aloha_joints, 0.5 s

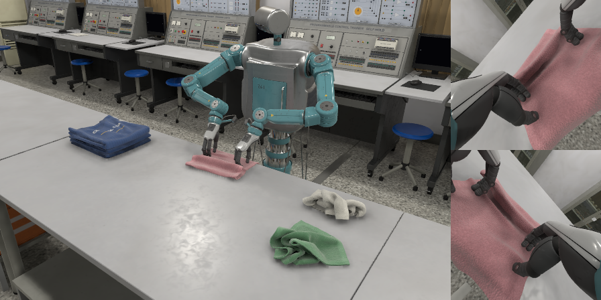R joints 68 31 -86 105 25 -71 73, 515 -85 817, 3 0 -100, 99 14 3, 40, tips 15 18 124, 21 73 125, 4 73 125. L joints 67 32 -82 102 31 -71 67, 519 101 818, -5 1 -100, -99 14 5, 35, tips 15 -21 124, 21 -71 125, 4 -71 125. Torso joints 287. Base. Camera 1808 939 1598, -73 -53 -42, -59 81 0
[1.167, 0.564, -1.430, 1.781, 0.545, -1.244, 1.169, 0.36, 0.015, -0.021, 0.124, 0.021, -0.071, 0.125, 0.004, -0.071, 0.125, 1.181, 0.547, -1.505, 1.824, 0.433, -1.237, 1.282, 0.41, 0.015, 0.018, 0.124, 0.021, 0.073, 0.125, 0.004, 0.073, 0.125, 0.287, 0.000, 0.000, 0.000]

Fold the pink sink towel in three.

[1.172, 0.546, -1.425, 1.726, 0.559, -1.218, 1.142, 0.37, 0.015, -0.021, 0.124, 0.021, -0.071, 0.125, 0.004, -0.072, 0.126, 1.180, 0.546, -1.506, 1.821, 0.431, -1.234, 1.282, 0.40, 0.015, 0.018, 0.124, 0.021, 0.073, 0.125, 0.004, 0.073, 0.125, 0.287, 0.000, 0.000, 0.000]
